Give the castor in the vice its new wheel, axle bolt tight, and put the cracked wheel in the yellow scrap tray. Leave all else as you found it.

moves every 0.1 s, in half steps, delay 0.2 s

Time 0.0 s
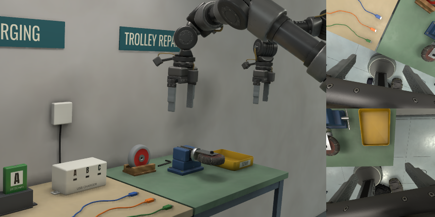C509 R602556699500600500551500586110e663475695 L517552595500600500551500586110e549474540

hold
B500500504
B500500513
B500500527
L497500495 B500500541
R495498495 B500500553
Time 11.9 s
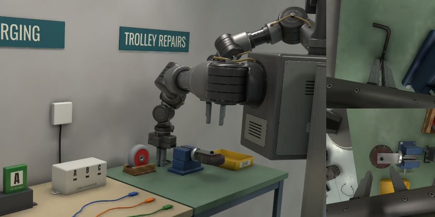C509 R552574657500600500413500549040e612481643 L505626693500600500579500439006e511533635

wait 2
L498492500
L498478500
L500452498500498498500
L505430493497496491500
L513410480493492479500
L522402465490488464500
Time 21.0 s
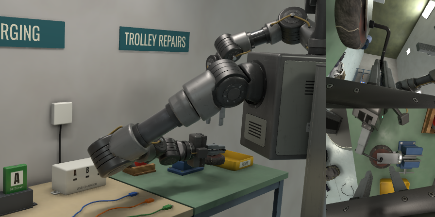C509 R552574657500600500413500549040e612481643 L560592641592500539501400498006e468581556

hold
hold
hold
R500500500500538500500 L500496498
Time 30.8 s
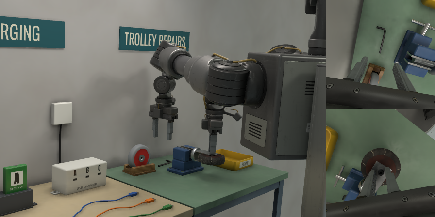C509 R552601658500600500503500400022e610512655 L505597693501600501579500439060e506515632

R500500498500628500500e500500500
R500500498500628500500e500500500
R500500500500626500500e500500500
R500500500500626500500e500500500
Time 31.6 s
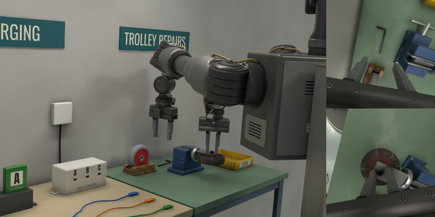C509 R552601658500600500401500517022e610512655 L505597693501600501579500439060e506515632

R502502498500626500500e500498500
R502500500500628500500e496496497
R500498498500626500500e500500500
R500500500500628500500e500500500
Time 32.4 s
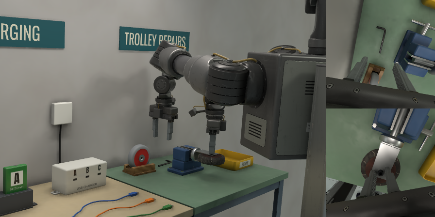C509 R552601658500600500517500599022e610512655 L505597693501600501579500439060e506515632

hold
hold
R500500500500498500500
R500500500500464500500
R500500500500418500500
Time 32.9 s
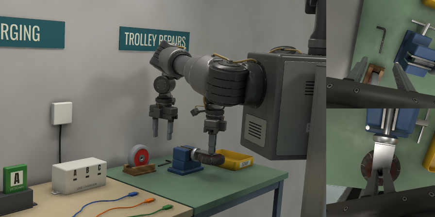C509 R552601658500600500536500593012e610513655 L505597693501600501579500439060e506515632

R500500500500384500500e494468489
R500500500500374500500
R502500500500374500500
R502500500500374500500
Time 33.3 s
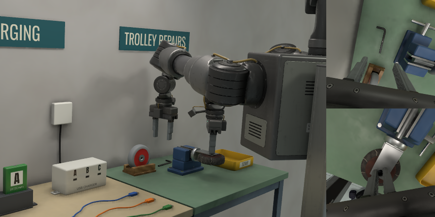C509 R552601658500600500493500600012e609510654 L505597693501600501579500439060e506515632

R502500500500374500500e495482491
R502500500500374500500e497492495
R500500500500374500500e498498498
R500500502500372500500e498498498
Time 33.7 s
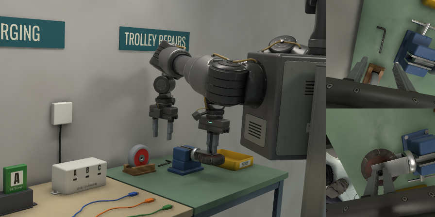C509 R552601658500600500422500562012e609505652 L505597693501600501579500439060e506515632

R500500502502372500500e496500497
R500500502502372500500e500500500
R500500502502374500500e498502500
R500500502500374500500e498502500
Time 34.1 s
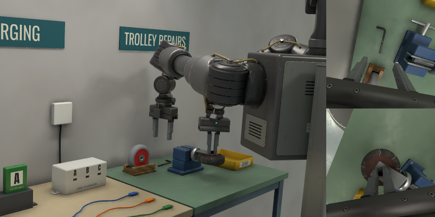C509 R552601658500600500401500484012e608504652 L505597693501600501579500439060e506515632

R500500502500374500500e500500500
R498500502500374500500e500500500
R498500502500372500500e504502503
R498500500500374500500e502500500
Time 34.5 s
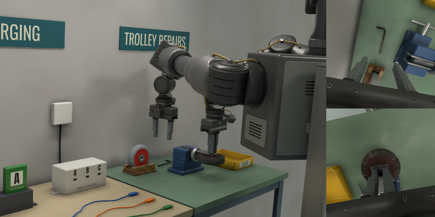C509 R552601658500600500445500417012e608504652 L505597693501600501579500439060e506515632

R498500500500374500500e502498500
R498500500500374500500e502498500
R498500500500372500500e504500503
R498500500500372500500e502500500
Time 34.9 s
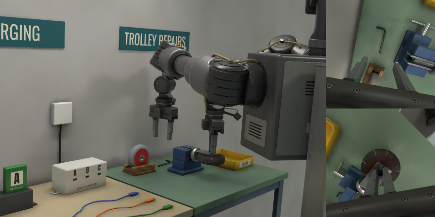C509 R552601658500600500524500403012e608504652 L505597693501600501579500439060e506515632

R498500500500374500500e500496498
R498500500500376500500
R498500498500410500500
R500500498500454500500
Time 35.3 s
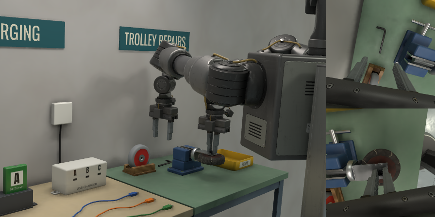C509 R552601659500600500588500453012e608504652 L505597693501600501579500439060e506515632

hold
hold
hold
R500500498498502500510
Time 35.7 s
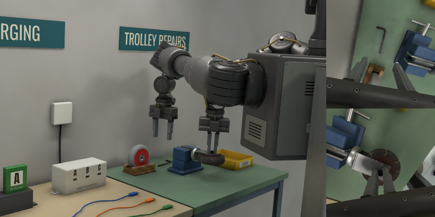C509 R552601659500600501600500491012e608502650 L505597693501600501579500439060e506515632

hold
hold
R500498500
R500498502500518500500
R500498502502560500500
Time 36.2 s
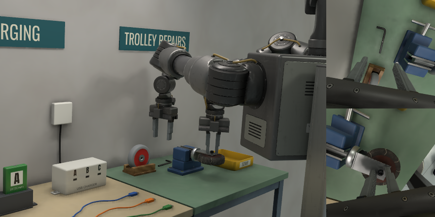C509 R552601658500600500600500491022e608502651 L505597693501600501579500439060e506515632

R500500500500600500500
R500500500500622500500
R502500500500628500500
R500500500500628500500
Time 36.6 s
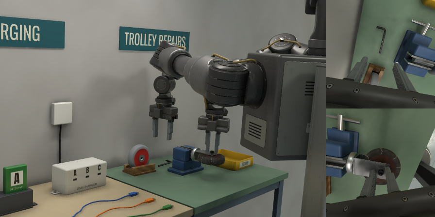C509 R552600658500600500591500459022e608504652 L505597693501600501579500439060e506515632

R500500498500626500500
R500500500500628500500e501522506
R502500500500628500500e500508502
R502500500500626500500e498502500
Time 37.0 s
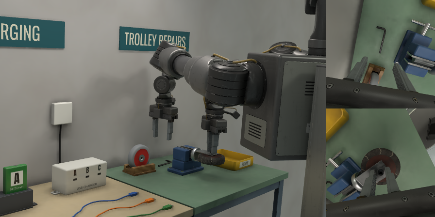C509 R552600658500600500541500409022e610510654 L505597693501600501579500439060e506515632

R500500498500626500500e498504500
R500500498500628500500e500500500
R500500498500628500500e498504500
R500500500500626500500e500500500
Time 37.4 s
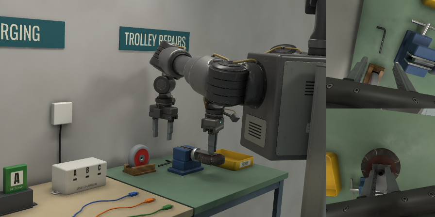C509 R552600658500600500451500413022e610512655 L505597693501600501579500439060e506515632

R500500500500628500500e496498497
R500500500500628500500e498494498
R500500498500628500500e496498497
R502500500500626500500e498502500
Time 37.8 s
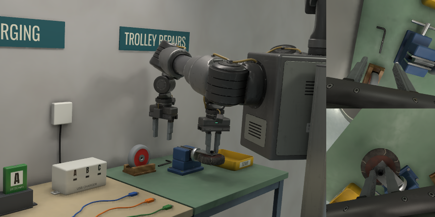C509 R552601659500600500402500479022e610512655 L505597693501600501579500439060e506515632

R502500500500628500500e500500500
R500500500500628500500e500502500
R500500500500628500500e500502500
R500498498500628500500e500500500
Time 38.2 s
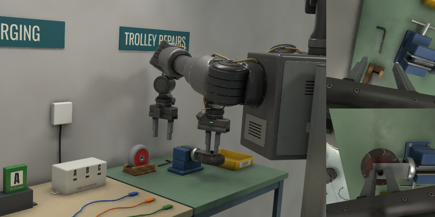C509 R552601658500600500419500558022e610512655 L505597693501600501579500439060e506515632

R500500498500628500500e500500500
R500500500500628500500e500500500
R500500500500610500478e500502500
R500498500500566500500
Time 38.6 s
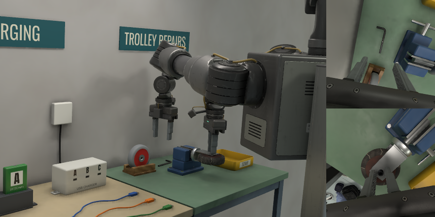C509 R552601658500600500488500599022e610512655 L505597693501600501579500439060e506515632

R500498500500526500500
hold
hold
hold
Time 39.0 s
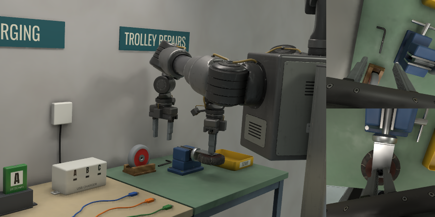C509 R552601658500600500538500592013e610512655 L505597693501600501579500439060e506515632

hold
R500500500
R500500500500482500500
R500500500500440500500
R500500500500400500500e497472491
R500500500500378500500
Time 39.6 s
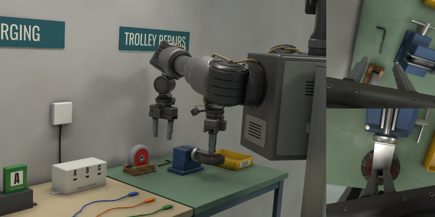C509 R552601658500600500532500595012e610512655 L505597693501600501579500439060e506515632

R500500500500374500500
R500500500500374500500
R500500500500374500500
R500500500500372500500e497490495
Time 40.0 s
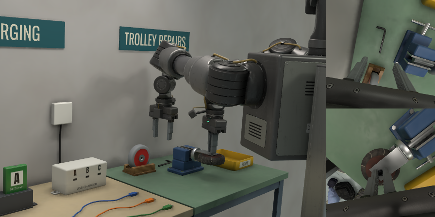C509 R552601658500600500457500590012e609507653 L505597693501600501579500439060e506515632

R500500500500374500500e500500500
R500500500500372500500e502502502
R500500500500374500500e496500497
R500500500500372500500e498502500
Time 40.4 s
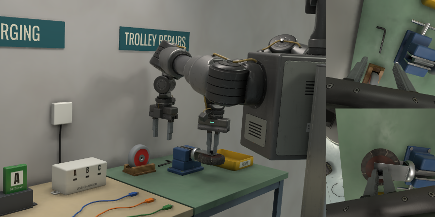C509 R552600658500600500408500538012e608504652 L505597693501600501579500439060e506515632

R500500500500374500500e500502500
R500500500500374500500e500500500
R500500500500374500500e498496498
R500500500500374500500e500500500
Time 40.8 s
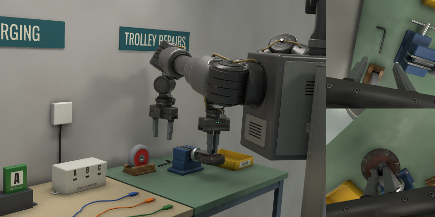C509 R552600658500600500415500448012e608504652 L505597693501600501579500439060e506515632

R500500500500374500500e498502500
R500500500500374500500e500500500
R500500500500372500500e500498500
R500500500500374500500e500500500
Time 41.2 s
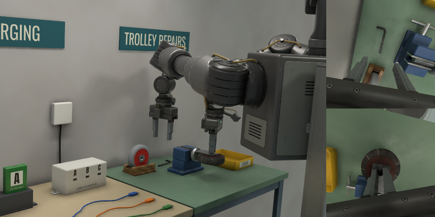C509 R552600658500600500480500402012e608504652 L505597693501600501579500439060e506515632

R498500500500374500500e504502503
R498500500500372500500e500500500
R498500500500372500500e502498500
R498500500500372500500
